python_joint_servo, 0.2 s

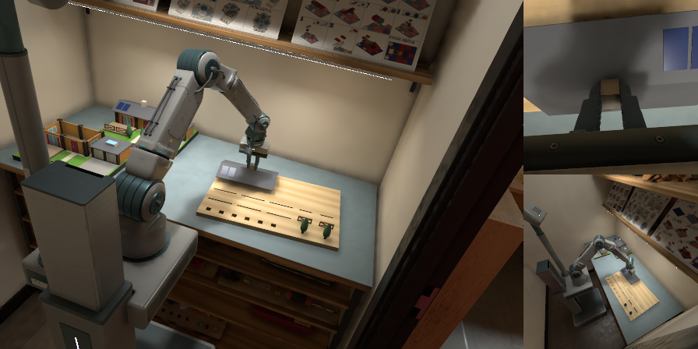R joints 3 39 -19 98 27 37 -43, 610 -154 86, 18 1 -98, -9 100 0, 20. Torso joints 547. Base. Camera -570 -437 854, 82 17 -55, 29 -94 15
arm.servo_j([0.061, 0.688, -0.329, 1.715, 0.467, 0.642, -0.755])
arm.gripper.move(0.020)
torso.move(0.547)
base.move(0.000, 0.000, 0.000)

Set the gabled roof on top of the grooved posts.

arm.servo_j([-0.022, 0.628, -0.354, 1.764, 0.442, 0.648, -0.674])
arm.gripper.move(0.000)
